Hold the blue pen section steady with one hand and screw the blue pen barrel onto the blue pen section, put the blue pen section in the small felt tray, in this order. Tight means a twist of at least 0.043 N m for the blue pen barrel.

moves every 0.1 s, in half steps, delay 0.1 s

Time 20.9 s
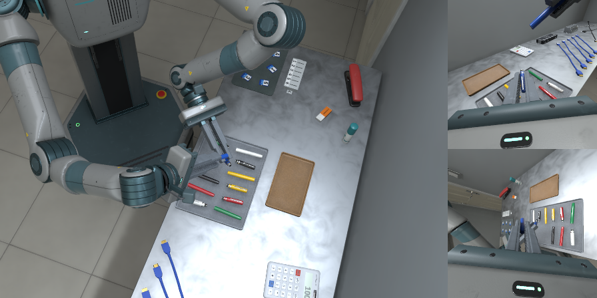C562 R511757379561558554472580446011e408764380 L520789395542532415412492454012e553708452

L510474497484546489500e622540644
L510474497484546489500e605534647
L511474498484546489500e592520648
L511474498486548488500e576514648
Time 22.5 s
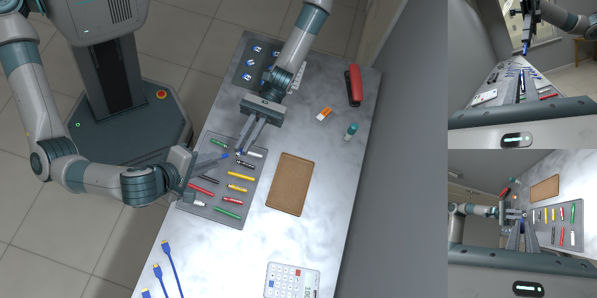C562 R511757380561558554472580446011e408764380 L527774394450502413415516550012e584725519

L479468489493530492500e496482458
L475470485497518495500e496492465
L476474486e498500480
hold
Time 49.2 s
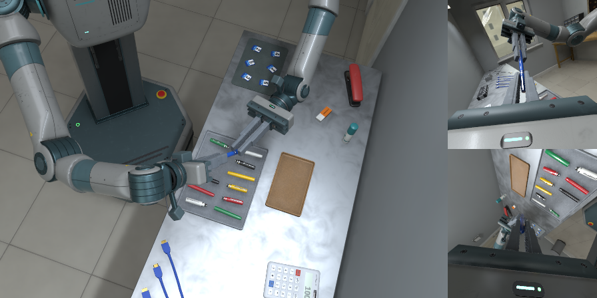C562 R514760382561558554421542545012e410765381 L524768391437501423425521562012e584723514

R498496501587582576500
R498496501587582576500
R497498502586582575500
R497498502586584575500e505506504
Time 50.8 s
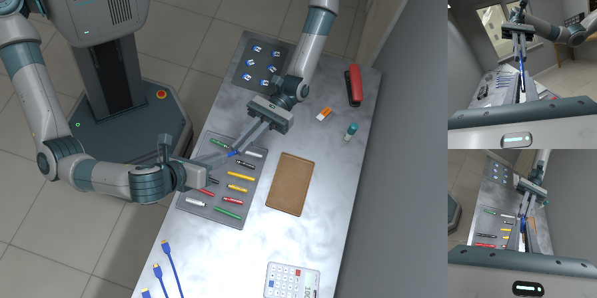C562 R514760382561558554577472443012e411766382 L524768391437502423425521562012e584722514

R498498501587582576500e506500503
R498498501587582576500
R498498501572568562500
R498498501544542539500
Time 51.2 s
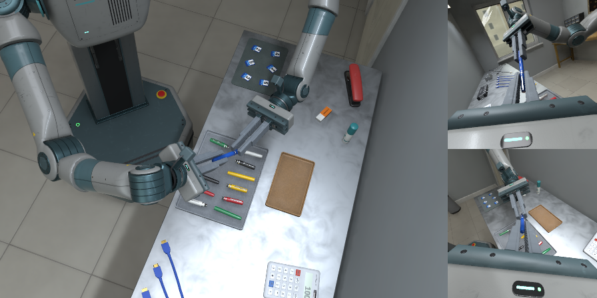C562 R514760382561558554541536416012e411766382 L524768391437502423425521562012e584722514

hold
hold
hold
hold
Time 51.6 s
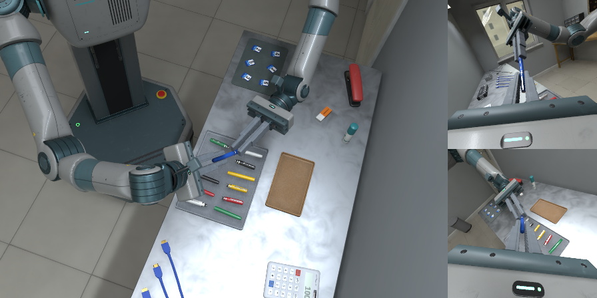C562 R515760382561558554531546417012e411766382 L524768391437502423425521562012e584723514

R497498502500502500514
R497498502500502500509
hold
hold
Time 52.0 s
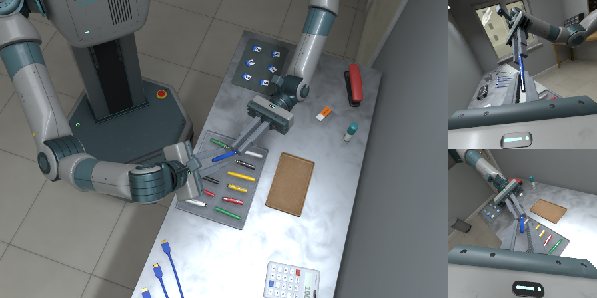C562 R514760382561558554530546416021e411766382 L524768391436502423425521562012e584723514

R497498499495494496500
R497498499471472475500
R497498502444448449500e505500501
R497498502424428431500
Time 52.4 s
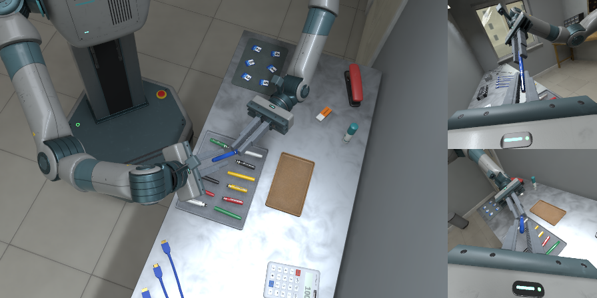C562 R515760382561558554546530416021e411766382 L524768391436502423425521562012e584723514

R497498502416422424500
R498498501413420424500
R497498502413418424500
R496496500413418424500e504496500
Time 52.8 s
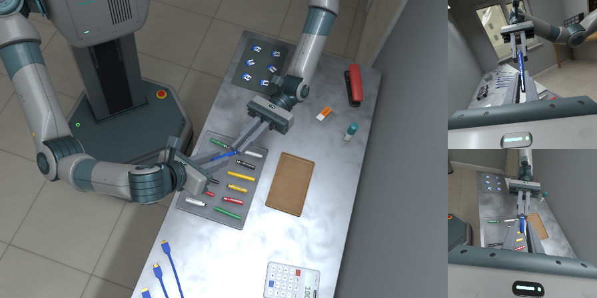C562 R515760382561558554578465448021e410766382 L524768391437502423425521562012e584722514

R496496500413418424500
R498498501413418424500
R498498501412418422500
R497498502412418422500
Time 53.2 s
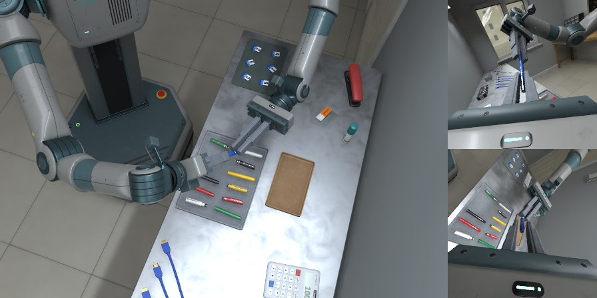C562 R515760382561558554561422514021e411765382 L524768391436502423425521562012e584723514

R496498500412418422500e503500501
R497498502413418424500
R498498501413418424500
R498498501413418424500
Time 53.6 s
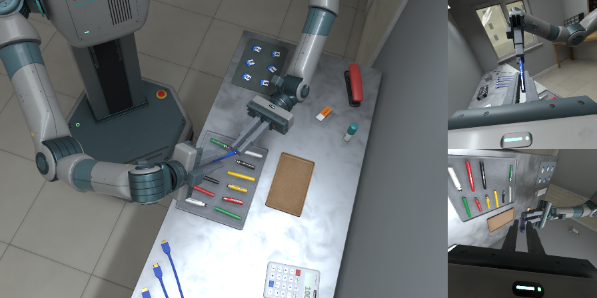C562 R514760382561558554504430571021e410765382 L524768391437502423425521562012e584723514

R496498500413418424500
R496498500415418423500e503500501
R497496502415418423500
R498496501415418423500
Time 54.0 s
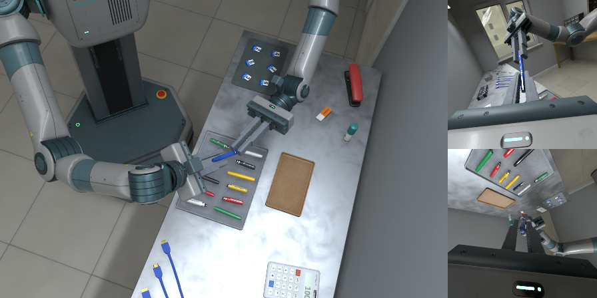C562 R514760382561558554444483581021e410765381 L524768391437502423425521562012e584723514

R498498501413418424500
R498498501412418422500
R497498502412418422500e504500502
R497498502413418424500
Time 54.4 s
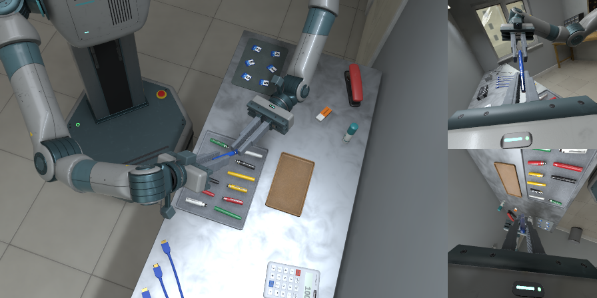C562 R514760382561558554421548538021e409765381 L524768391437502423425521562012e584723514

R497498502413418424500
R498498501413418424500
R498498501418422428500
R497496502441444447500e505500501
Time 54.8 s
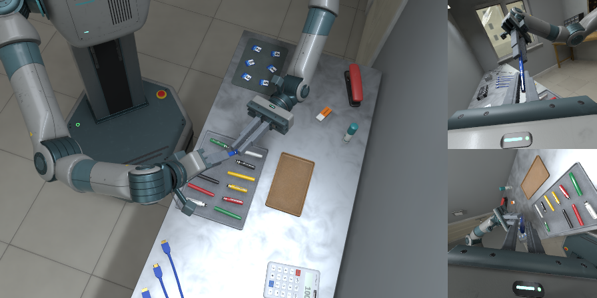C562 R515760382561558554449581471021e409765381 L524768391437502423425521562012e584722514

hold
R497498502
R498498501496498498487
hold
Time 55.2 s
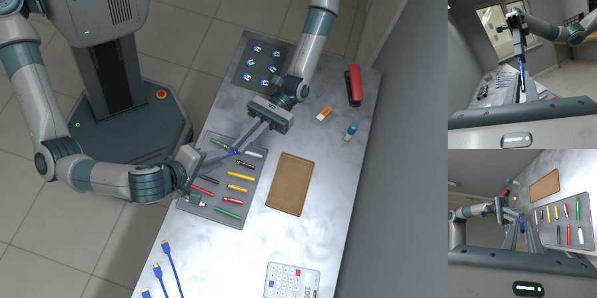C562 R514760382561558554464581454021e410765381 L524768391436502423425521562012e584723514

hold
hold
R496498500505504504500
R496498500529528525500
R496498500556552548500
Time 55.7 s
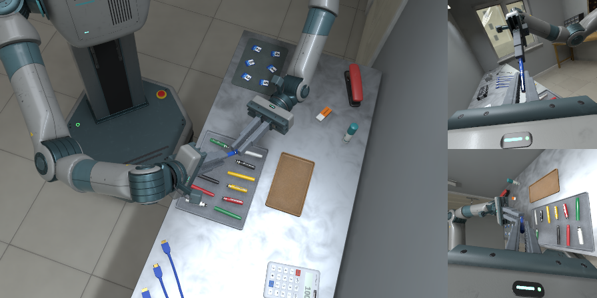C562 R515760382561558554462581456012e410765381 L524768391436501423425521562012e584723514

R497498502576572566500
R498498501583578574500e506498503
R498496501587582576500
R498496501587582576500
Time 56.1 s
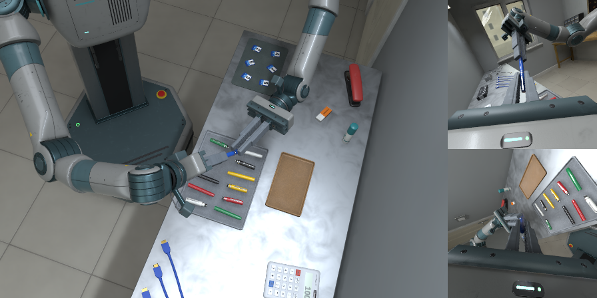C562 R514760382561558554426567512012e410765381 L524768391437501423425521562012e584723514

R497498502587582576500
R497496502587582576500e505502504
R497496502587582576500
R498496501587582576500
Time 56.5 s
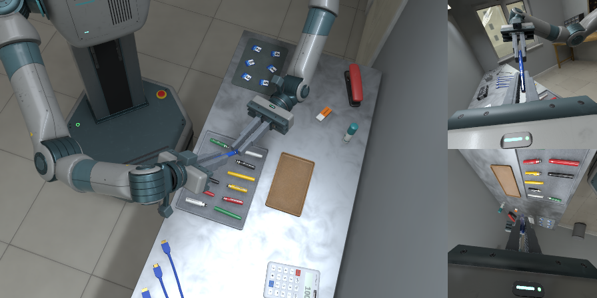C562 R514760382561558554429510569012e410765381 L524768391437501423425521562012e584723514

R498498501587582576500
R498498501586584575500e505502501
R497498499586584575500
R497496499586584575500
